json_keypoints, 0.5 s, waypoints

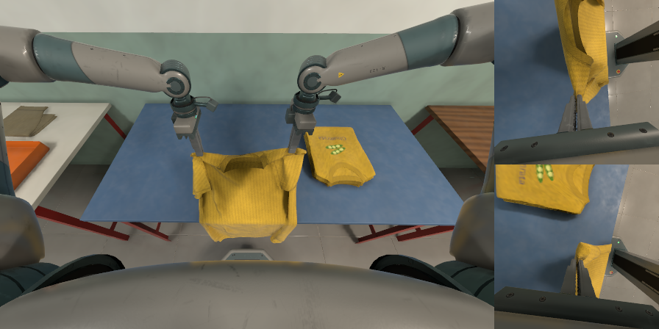R 515 -165 242, -10 0 -100, -100 -1 10, 5. L 504 176 236, -10 -1 -100, -99 -1 10, 4. Base. Head 0 56. Camera 127 0 716, 56 0 -83, 0 -100 0
{"right": {"points": [526.4, -164.3, 361.6, 527.3, -164.5, 240.9, 502.5, -164.7, 243.3]}, "left": {"points": [516.3, 176.8, 355.7, 492.6, 175.4, 237.5, 516.2, 175.7, 235.1]}, "base": [0.0, 0.0, 0.000], "head": [0.001, 0.978]}

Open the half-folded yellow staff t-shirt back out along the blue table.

{"right": {"points": [595.7, -163.8, 306.6, 602.0, -164.1, 186.4, 582.0, -164.2, 187.0]}, "left": {"points": [583.7, 176.9, 302.4, 569.5, 175.5, 182.9, 589.5, 175.8, 182.2]}, "head": [0.003, 0.978]}
